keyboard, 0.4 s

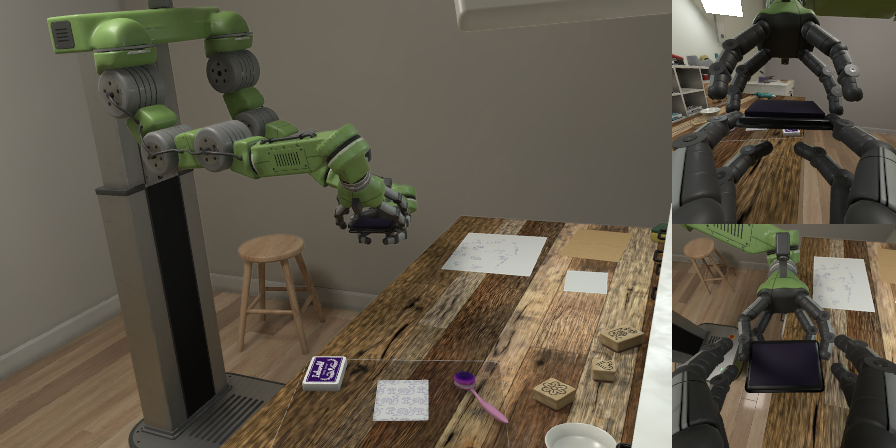R 41 419 1329, 20 74 65, 96 1 -30, 113, tips 18 -65 146, 18 65 147, -18 65 147, -18 -65 147. L 47 459 1345, -30 -1 -95, -95 0 30, 90, tips 18 53 146, 18 -53 147, -18 -21 144, -18 20 143. Camera 627, -3 31 95, 100 9 0

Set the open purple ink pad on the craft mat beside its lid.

R> d1 f3 w1 x25 thumb 0 10 0 index 0 -9 0 middle 0 -9 0 ring 0 8 0 L> x15
